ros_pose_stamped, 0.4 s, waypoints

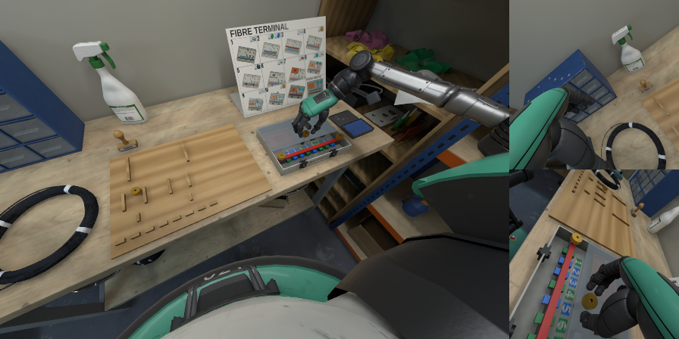R 457 -333 966, 0 1 -100, 10 99 1, 31, tips 15 24 125, 24 70 126, 6 70 125, -10 40 66, -22 39 59. L 361 378 1302, 0 -1 -100, -99 -16 0, 96, tips 15 12 123, 21 -106 124, 4 -106 125, -13 -107 122, -28 -104 102. Base. Head -18 52. Camera 95 -23 1364, 54 -19 -82, -30 -95 2
right_pose: {position: {x: 0.4572, y: -0.3331, z: 0.9658}, orientation: {x: 0.052, y: 0.999, z: 0.004, w: 0.001}}
right_gripper: {position: 0.0310}
right_thumb: {thumb_x: 0.0148, thumb_y: 0.0238, thumb_z: 0.1246}
right_index: {index_x: 0.0240, index_y: 0.0701, index_z: 0.1257}
right_middle: {middle_x: 0.0060, middle_y: 0.0696, middle_z: 0.1249}
right_ring: {ring_x: -0.0098, ring_y: 0.0399, ring_z: 0.0657}
right_little: {little_x: -0.0216, little_y: 0.0389, little_z: 0.0591}
left_pose: {position: {x: 0.3609, y: 0.3776, z: 1.3018}, orientation: {x: 0.763, y: -0.647, z: 0.003, w: 0.001}}
left_gripper: {position: 0.0960}
left_thumb: {thumb_x: 0.0151, thumb_y: 0.0120, thumb_z: 0.1231}
left_index: {index_x: 0.0211, index_y: -0.1057, index_z: 0.1242}
left_middle: {middle_x: 0.0040, middle_y: -0.1062, middle_z: 0.1253}
left_ring: {ring_x: -0.0125, ring_y: -0.1069, ring_z: 0.1215}
left_little: {little_x: -0.0281, little_y: -0.1044, little_z: 0.1022}
base: {forward: 0.0000, left: 0.0000, turn_left: 0.000}
head: {pan: -0.307, tilt: 0.906}

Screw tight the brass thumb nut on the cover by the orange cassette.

right_pose: {position: {x: 0.4581, y: -0.3339, z: 0.9646}, orientation: {x: -0.259, y: 0.966, z: 0.003, w: 0.002}}
right_gripper: {position: 0.0309}
right_thumb: {thumb_x: 0.0149, thumb_y: 0.0238, thumb_z: 0.1246}
right_middle: {middle_x: 0.0060, middle_y: 0.0690, middle_z: 0.1248}
right_ring: {ring_x: -0.0099, ring_y: 0.0400, ring_z: 0.0663}
right_little: {little_x: -0.0211, little_y: 0.0391, little_z: 0.0583}
left_pose: {position: {x: 0.3612, y: 0.3779, z: 1.3014}, orientation: {x: 0.763, y: -0.647, z: 0.003, w: 0.002}}
